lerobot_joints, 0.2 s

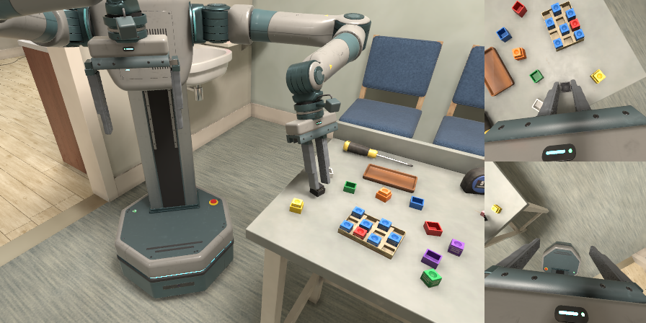R joints 104 11 -86 85 -77 97 -104, 602 29 228, 0 0 -100, 0 -100 0, 128. L joints 89 66 -98 114 66 -77 77, 606 429 38, 31 15 -94, 43 -91 0, 30. Torso joints 642. Camera 1201 121 498, -83 15 -53, 18 98 0
{"right_j1.pos": 103.6, "right_j2.pos": 10.8, "right_j3.pos": -86.2, "right_j4.pos": 85.3, "right_j5.pos": -77.2, "right_j6.pos": 97.3, "right_j7.pos": -104.2, "right_grip.pos": 100, "left_j1.pos": 89.3, "left_j2.pos": 65.7, "left_j3.pos": -97.8, "left_j4.pos": 113.8, "left_j5.pos": 66.3, "left_j6.pos": -77.2, "left_j7.pos": 77.1, "left_grip.pos": 23, "t1.pos": 641.8}

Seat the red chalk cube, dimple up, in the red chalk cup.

{"right_j1.pos": 103.6, "right_j2.pos": 10.8, "right_j3.pos": -86.2, "right_j4.pos": 85.4, "right_j5.pos": -77.2, "right_j6.pos": 97.3, "right_j7.pos": -104.2, "right_grip.pos": 100, "left_j1.pos": 90.8, "left_j2.pos": 66.5, "left_j3.pos": -96.6, "left_j4.pos": 113.7, "left_j5.pos": 66.2, "left_j6.pos": -76.2, "left_j7.pos": 72.3, "left_grip.pos": 23, "t1.pos": 641.8}
